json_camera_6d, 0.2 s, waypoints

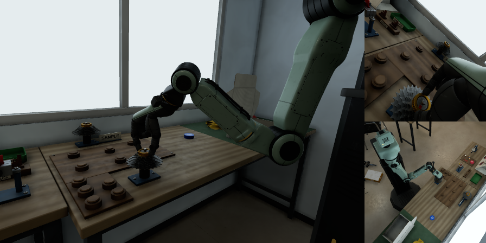R -118 85 638, -8 97 24, -80 -21 57, 21, tips 18 29 148, 20 83 150, 8 54 76, -13 51 67. Base. Camera 331, 6 -97 -23
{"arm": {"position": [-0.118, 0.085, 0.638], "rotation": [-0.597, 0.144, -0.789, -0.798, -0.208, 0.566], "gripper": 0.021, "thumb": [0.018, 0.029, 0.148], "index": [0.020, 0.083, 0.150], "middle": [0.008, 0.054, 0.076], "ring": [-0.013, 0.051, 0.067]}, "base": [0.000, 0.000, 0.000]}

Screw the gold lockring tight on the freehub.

{"arm": {"position": [-0.118, 0.087, 0.638], "rotation": [-0.662, 0.132, -0.738, -0.746, -0.217, 0.630], "gripper": 0.006, "thumb": [0.026, 0.048, 0.144], "index": [0.023, 0.064, 0.145], "middle": [0.008, 0.053, 0.076], "ring": [-0.013, 0.051, 0.067]}, "base": [0.000, 0.000, 0.001]}
